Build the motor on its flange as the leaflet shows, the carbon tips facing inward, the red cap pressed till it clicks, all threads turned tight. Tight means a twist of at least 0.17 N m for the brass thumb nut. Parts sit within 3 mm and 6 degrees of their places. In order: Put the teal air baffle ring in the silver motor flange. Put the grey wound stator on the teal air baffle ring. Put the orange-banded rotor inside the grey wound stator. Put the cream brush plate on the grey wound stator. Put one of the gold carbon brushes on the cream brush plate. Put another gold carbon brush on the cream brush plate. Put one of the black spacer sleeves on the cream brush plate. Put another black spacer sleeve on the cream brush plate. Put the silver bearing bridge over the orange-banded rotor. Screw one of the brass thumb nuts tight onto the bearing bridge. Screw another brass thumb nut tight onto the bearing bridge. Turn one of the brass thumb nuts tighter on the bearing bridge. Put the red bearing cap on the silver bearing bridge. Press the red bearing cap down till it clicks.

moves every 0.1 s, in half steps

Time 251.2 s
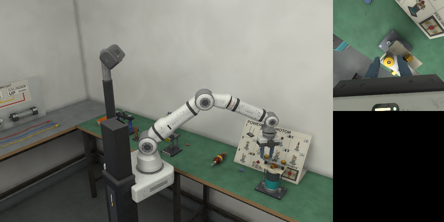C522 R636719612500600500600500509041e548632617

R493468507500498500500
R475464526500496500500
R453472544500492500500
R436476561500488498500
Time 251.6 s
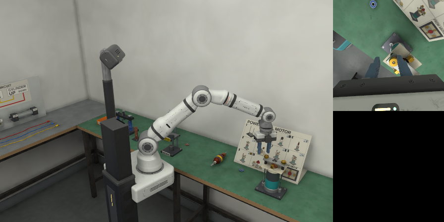C522 R631713616500600500599500512041e543626619

R425480571500486498500
R420482577500486498500
R420486577500484498500
R420490577500482498500
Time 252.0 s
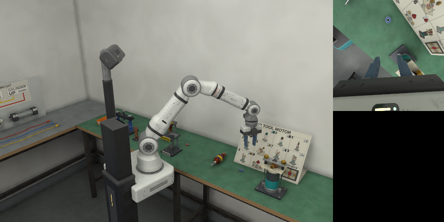C522 R617710630502600500598498521041e529614626

R420492577500482498500
R420494578500482498500
R420496578500480498500
R420498578502478498500
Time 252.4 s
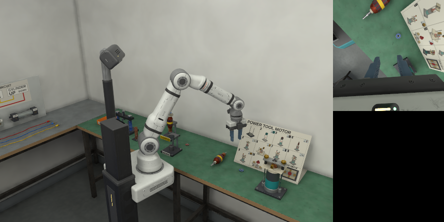C522 R599708648504600500593496536041e516607631

R420498577502478498500
R420500577502476498500
R420500578500476498500
R422502579502474498500
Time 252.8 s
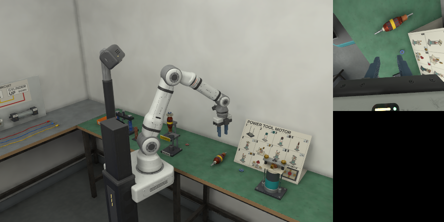C522 R584708662506600502587494550041e504602635

R422504579503474496500
R420506577502472498500
R420506578502472498500
R420508578502472498500
